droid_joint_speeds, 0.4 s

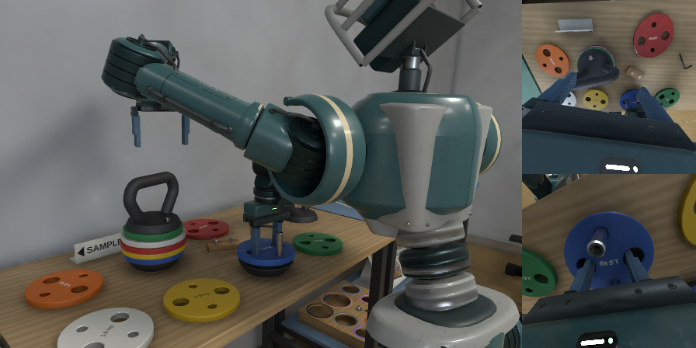R joints 91 -8 -103 97 -90 76 -83, 299 123 50, 0 0 -100, -13 99 0, 55. L joints 125 46 -111 80 -68 99 -149, 504 306 298, 0 0 -100, 0 -100 0, 110. Torso joints 334. Base. Camera -423 622 412, 82 -54 -20, -55 -84 3

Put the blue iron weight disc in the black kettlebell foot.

[-0.03, -0.03, -0.09, -0.04, -0.03, -0.08, -0.01, 0.59, 0.00, 0.00, 0.00, -0.01, 0.00, 0.00, -0.01, 0.00, -0.002, 0.000, 0.000, 0.000]
